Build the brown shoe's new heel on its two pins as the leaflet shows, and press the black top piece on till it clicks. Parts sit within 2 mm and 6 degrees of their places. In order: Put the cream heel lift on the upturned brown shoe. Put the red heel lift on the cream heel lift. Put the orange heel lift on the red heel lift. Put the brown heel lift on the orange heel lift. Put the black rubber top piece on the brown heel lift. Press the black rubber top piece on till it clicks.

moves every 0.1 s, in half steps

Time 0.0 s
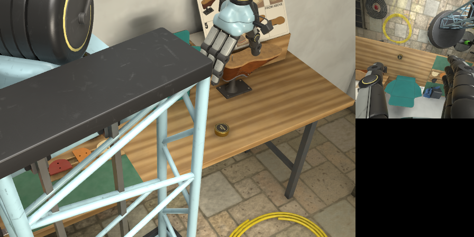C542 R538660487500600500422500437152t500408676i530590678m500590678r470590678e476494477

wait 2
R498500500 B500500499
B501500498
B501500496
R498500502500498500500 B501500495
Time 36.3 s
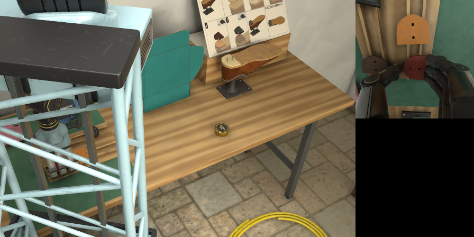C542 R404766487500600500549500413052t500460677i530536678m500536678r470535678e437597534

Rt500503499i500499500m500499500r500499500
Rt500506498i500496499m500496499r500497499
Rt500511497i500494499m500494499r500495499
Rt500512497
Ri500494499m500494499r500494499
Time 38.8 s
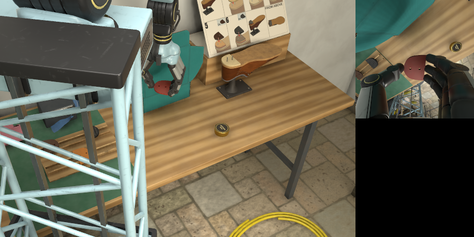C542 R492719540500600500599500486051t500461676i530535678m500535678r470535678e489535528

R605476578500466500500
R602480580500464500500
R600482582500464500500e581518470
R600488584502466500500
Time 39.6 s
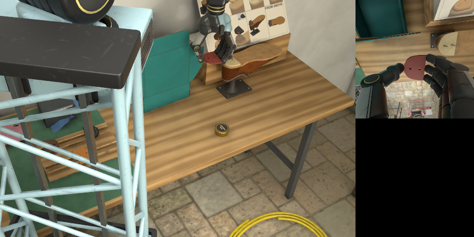C542 R535714576500600499593501537051t500461676i530535678m500535678r470535678e519547517

R582520585502478500500
R571526576502486500500
R556530564502494498500
R534532545
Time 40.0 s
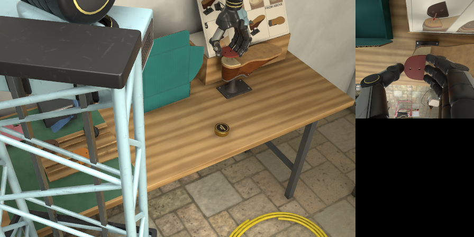C542 R551719592499600498588501548051t500461676i530535678m500535678r470535678e524568516

R517530526
R505518511502500498500
R499506504
hold
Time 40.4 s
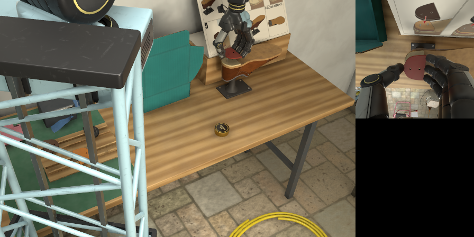C542 R554723596500600499588500548051t500461676i530535678m500535678r470535678e523575517

hold
hold
hold
R500502498
R498506500502500498500
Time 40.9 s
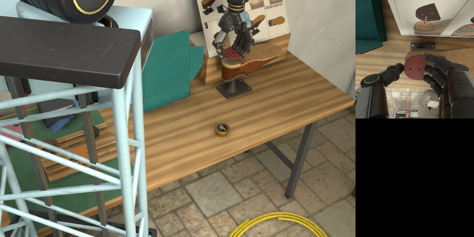C542 R554723596500600499588500548051t500461676i530535678m500535678r470535678e523575517

R498508500
R500508500
R500508500
R500510500
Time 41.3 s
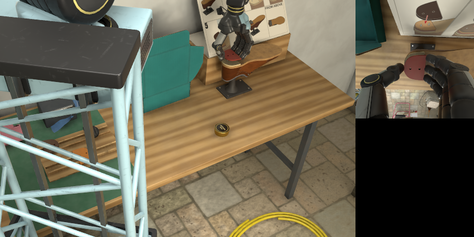C542 R553725596501600500588499548051t500461676i530535678m500535678r470535678e523576517

R500510500
R500508500
R500508500
R500508500
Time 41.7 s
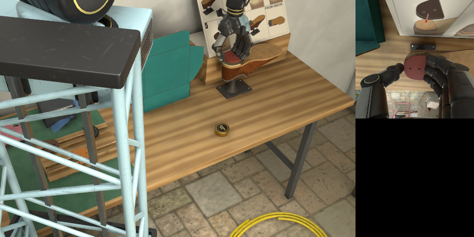C542 R553727596501600500588499548051t500461676i530535678m500535678r470535678e523578517

R500510498
R500510500
R500508500
hold
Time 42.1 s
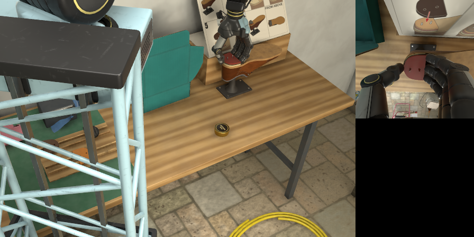C542 R553729596501600500588499548051t500461676i530535678m500535678r470535678e522580517

R500500500
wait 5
R498498500t500507499i500496499m500495499r500495499
Rt500502500i500499500m500499500r500499500
R500498500t500499500i500501500m500501500r500501500
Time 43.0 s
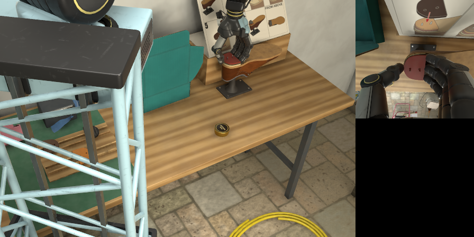C542 R553729596501600500588499548051t500460676i530535678m500535678r470535678e522580517

hold
Rt500499500i500501500m500501500r500501500
Ri500501500m500501500r500501500
Rt500497500i500504500m500503500r500504500
Rt500495500i500504500m500504500r500504500
Rt500496500i500504500m500504500r500504500
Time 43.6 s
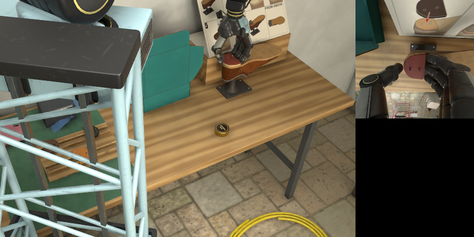C542 R553729596501600500588499548058t500457676i530539679m500538679r470539678e522580517

Rt500499500i500503500m500504500
R498490498t500499500i500503500r500503500
R495468493t500496500i500506500m500506500r500505500
R490444487500498500500t500493500i500509500m500508500r500508500
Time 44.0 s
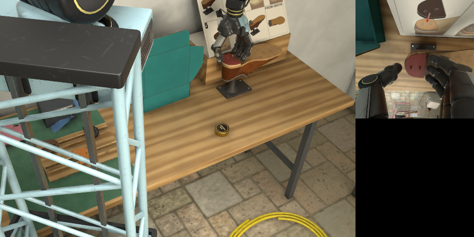C542 R553726595501600500588499548064t500455676i530542678m500542679r470542678e523576517

R477426473500492500500t500490500i500511500m500511500r500511500e516400488
R465416459500486500500t500490500i500510500m500510500r500510500e518386482
R456412448498474502500e509376477
R447410443498462502500e503378474
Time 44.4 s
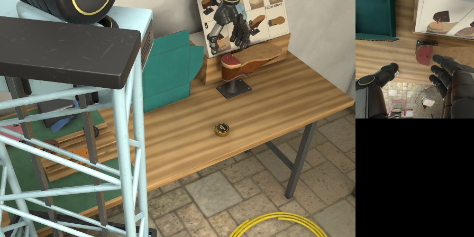C542 R546709587502600501582498558085t500445676i530554679m500554679r470553678e525552514

R439414440498452502500
R434420433498444502500
R431426428498440502500
R425432428496438501500
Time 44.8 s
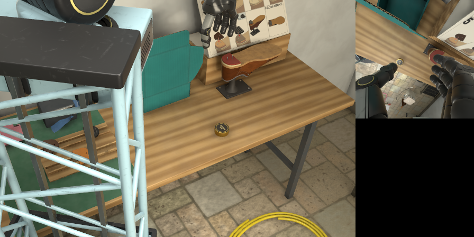C542 R533691573501600502553498585088t500443676i530555679m500555679r470554678e524527507

R419444427496438501500
R415454424498438502500
R411466422498438502500e481440475
R409476424496438501500e476452485
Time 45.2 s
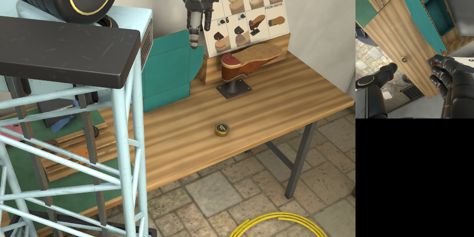C542 R515681556501600502509498600088t500443676i530555679m500555679r470554678e519510501

R405490425496440501500e464462499
R403502427498440500500e450470514
R410514432498444500500e440482524
R421520441498450500500
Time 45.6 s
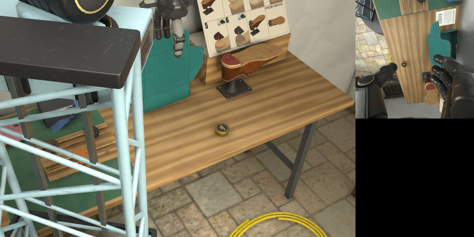C542 R495681541501600501466499594088t500443676i530555679m500555679r470554678e507503504

R432524449498456500500
R447522461498466502500
R461518473498476502500
R472516480498482500500
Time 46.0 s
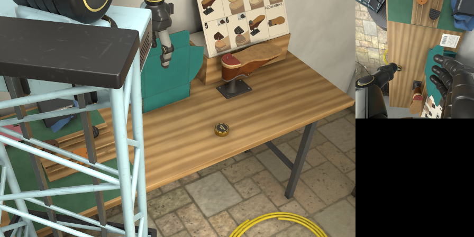C542 R483685532500600500442500581088t500443676i530555679m500555679r470554678e492503511

R472518480498482500500
R468518480500482500500
R470516480500482500500
R468518480500480498500
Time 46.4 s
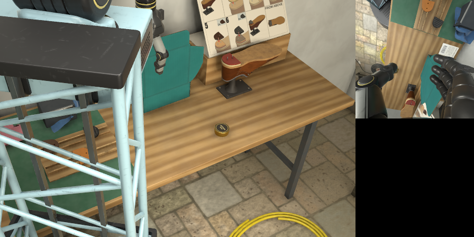C542 R477689528500600500431500573088t500443676i530555679m500555679r470554678e476505517

R471522478500480498500e377524532
R466524479500476498500e385530527
R466524481500476498500
R468524480500478500500e417532517
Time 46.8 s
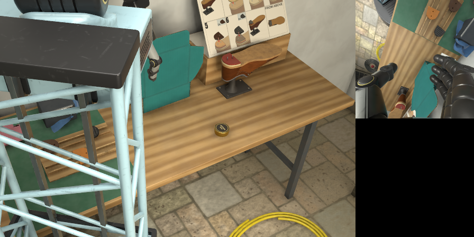C542 R470694524500600500420500560088t500443676i530555679m500555679r470554678e453510523

R467528475500476500500e423536516
R454544470500464498500e405554518
R436562461500452498500e387574517
R427574458500446498500e383590515
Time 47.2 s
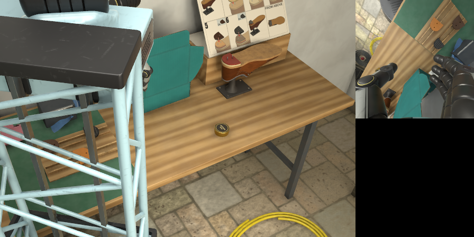C542 R460703517501600500407501538088t500443676i530555679m500555679r470554678e434522527

R425582458500442500500e390594512
R429588458500440500500e402598507
R429592460500440500500e411602500
R430596463500440500500e397610486
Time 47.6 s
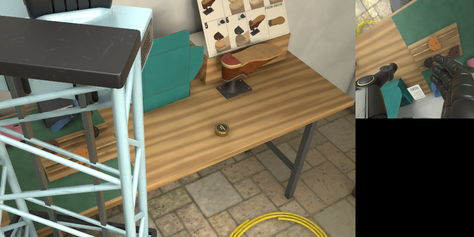C542 R444722509501600500400501494088t500443676i530555679m500555679r470554678e413543528

R432600465502440500500e377620468
R434604465502448500500e377620456
R437606470502460500500
R447598475502474500500
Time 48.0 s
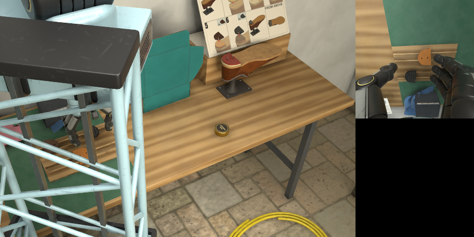C542 R432742502501600500408501460088t500443676i530555679m500555679r470554678e389569520

R456584480502486500500
R472562486500494500500
R483544492500498500500
R492524497
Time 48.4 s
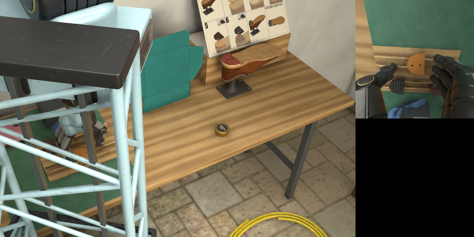C542 R423759499501600500413501451088t500443676i530555679m500555679r470554678e381583514

hold
hold
R500500502
hold
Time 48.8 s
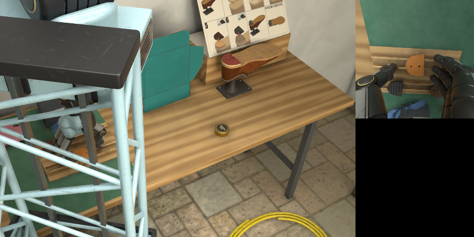C542 R423761499501600501413501451088t500443676i530555679m500555679r470554678e381584514

R500500500
hold
hold
R500508500t500501500r500499500
R500518500t500504500i500496500m500496500r500496500
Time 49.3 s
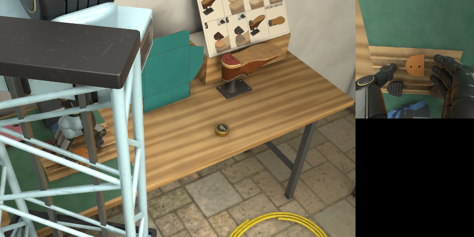C542 R423762499501600501413501451088t500443676i530555679m500555679r470554678e381585514

R500520498502500500500t500508500i500493500m500493500r500492500
R502516498t500511500i500489500m500489500r500490500
R500512498t500512500i500488500m500488500r500488500
R500508500t500512500i500488500m500488500r500488500
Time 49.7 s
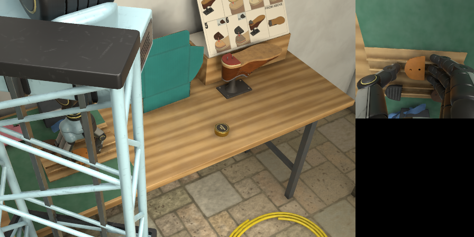C542 R423765498501600501413502451066t500454676i530543679m500543679r470543678e380589513

Rt500512500i500488500m500488500r500488500
Rt500502499i500499499m500499499r500499499
Rt500506499i500497499m500497499r500497499
Rt500510498i500495499m500495499r500495499
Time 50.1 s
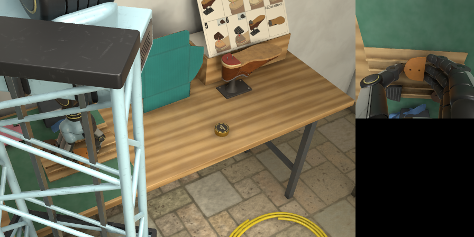C542 R423765498501600501413502451053t500461676i530537678m500537678r470537678e380589513

Rt500512498i500492499m500492499r500492499
hold
Rt500510498
hold
R502496500
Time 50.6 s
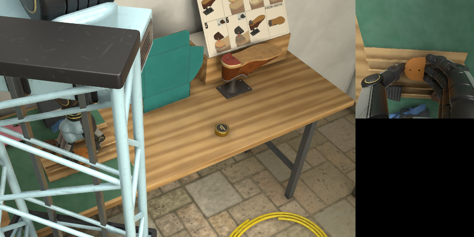C542 R423765498501600501413502451049t500463676i530535678m500535678r470535678e380589513

R504476501500502500500
R508452503
R526424514500508500500
R549406523500518500500
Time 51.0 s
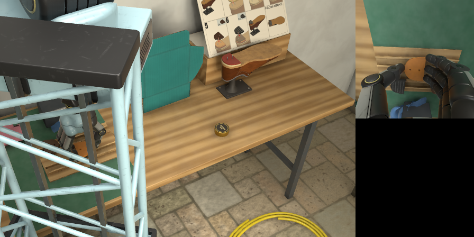C542 R425756499501600502412502453049t500463676i530535678m500535678r470535678e382580515

R570402533498532502500
R582406539498542502500
R583416541498550500500e626402555
R578424538500554500500
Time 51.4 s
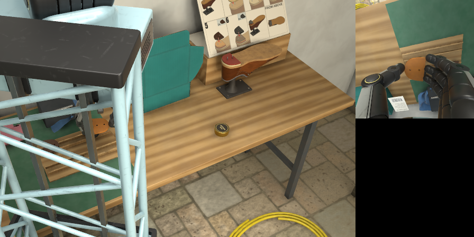C542 R441736507501600501402501481049t500463676i530535678m500535678r470535678e404559527

R573432540500554500500
R575438542498554500500
R577440544498552500500
R575442544500552500500
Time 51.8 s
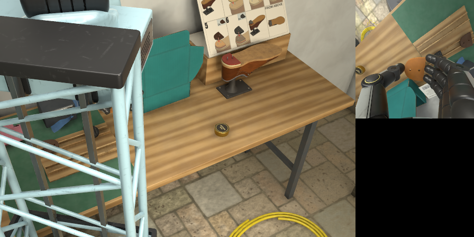C542 R457722516502600501402501521049t500463676i530535678m500535678r470535678e433540533

R573444546500552500500
R574446548500552500500
R576446550500552502500
R580448553500554502500
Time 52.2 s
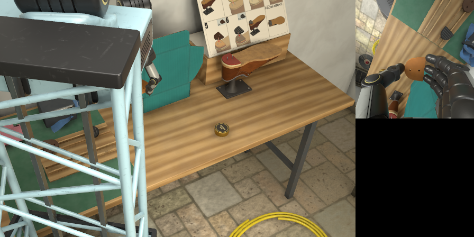C542 R473710526502600500418501557049t500463676i530535678m500535678r470535678e462525530

R581448557500556500500
R585450562498558500500
R584452564498560502500
R588454566500560502500
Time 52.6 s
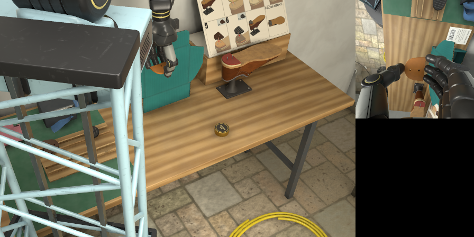C542 R491699539502600499450502586049t500463676i530535678m500535678r470535678e486516521

R590458568502558500500
R588462570500558500500
R585466572500560500500
R587472576502560500500
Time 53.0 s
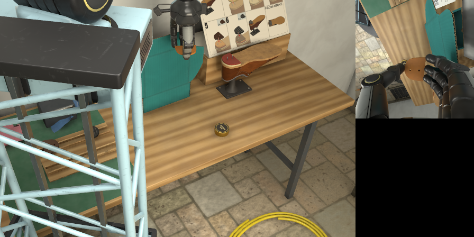C542 R510690554501600498492502600049t500463676i530535678m500535678r470535678e498513515

R589478576502560500500
R589488578500558500500
R584496582500558500500
R582506583502560500500
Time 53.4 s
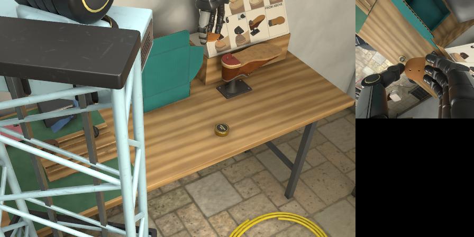C542 R527687568500600498531502595049t500463676i530535678m500535678r470535678e504521516

R582518583502560498500
R576538579500558498500
R567556575502556498500
R552574563502548498500
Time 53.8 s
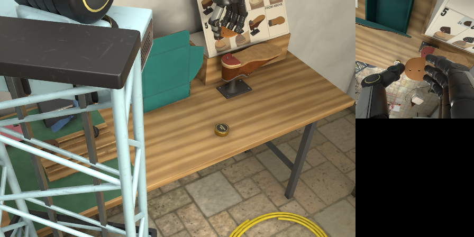C542 R544693586499600498569503572049t500463676i530535678m500535678r470535678e506540523

R540586548502536498500e516620518
R530594534502526498500
R521592521502518498500
R509582511502510498500
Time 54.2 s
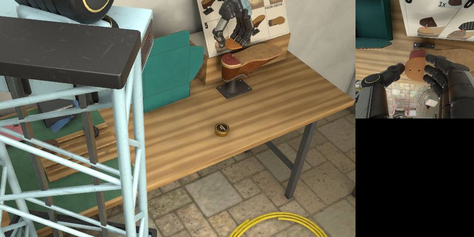C542 R552713596498600498586503550049t500463676i530535678m500535678r470535678e508566525

R501562504
R500540502
R500518500
hold
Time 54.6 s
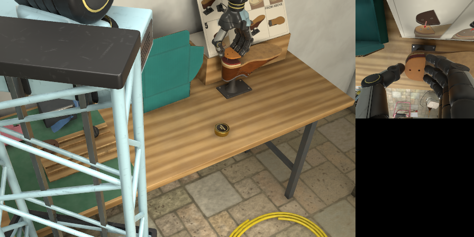C542 R553723597498600498587502549049t500463676i530535678m500535678r470535678e509576525

hold
hold
R500502498
R500506498
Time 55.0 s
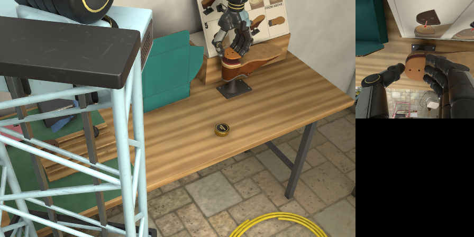C542 R553723597499600499587502549049t500463676i530535678m500535678r470535678e509576525

R500508498498502502500
R500508498
R502508500
R500510500
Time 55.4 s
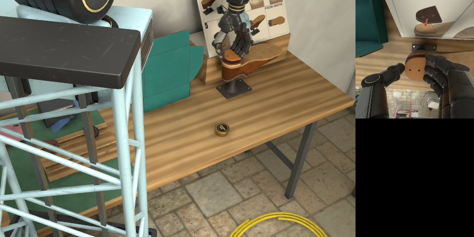C542 R553725597498600498587503548049t500463676i530535678m500535678r470535678e509578525

R500510500
R500510500
R500510500
R500510498
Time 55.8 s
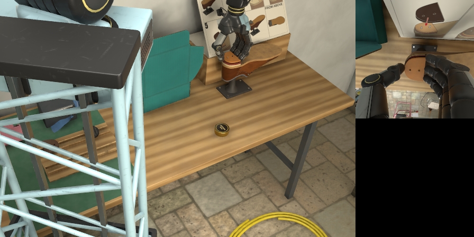C542 R553727597498600498587503548049t500463676i530535678m500535678r470535678e509581525

R500508500
hold
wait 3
Rt500509498i500496499r500495499
R500500498t500504500i500498500m500498500r500498500
